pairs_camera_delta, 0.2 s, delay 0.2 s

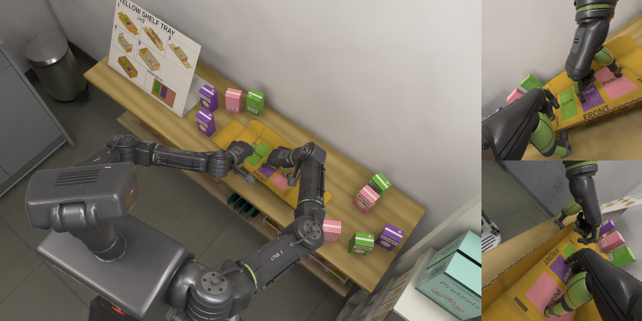R 127 41 1453, 2 47 88, -87 -42 25, 63, tips 15 -6 125, 12 101 124, 6 44 72, -10 41 64, -22 40 58. L 17 6 1445, 9 35 93, -54 81 -25, 28, tips 15 -18 106, 16 -77 107, 6 -44 74, -10 -40 66, -21 -39 60. Base. Camera 2116, -1 -47 -88

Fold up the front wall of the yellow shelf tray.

R: position x=+0 y=+14 z=+11 rotation rx=-1.0 ry=-0.3 rz=-0.7 grip=-3 thumb thumb_x=+0 thumb_y=+2 thumb_z=+0 index index_x=+4 index_y=-3 index_z=+1 middle middle_x=+0 middle_y=+0 middle_z=+0 ring ring_x=+0 ring_y=+0 ring_z=+0 little little_x=+0 little_y=+0 little_z=-1 | L: position x=-43 y=+13 z=-30 rotation rx=+2.4 ry=+3.1 rz=+1.9 grip=+13 thumb thumb_x=+1 thumb_y=+10 thumb_z=+13 index index_x=-1 index_y=-14 index_z=+17 middle middle_x=+0 middle_y=+0 middle_z=+0 little little_x=+0 little_y=+0 little_z=+0 | base forward=+0 left=+0 turn_left=+0.0
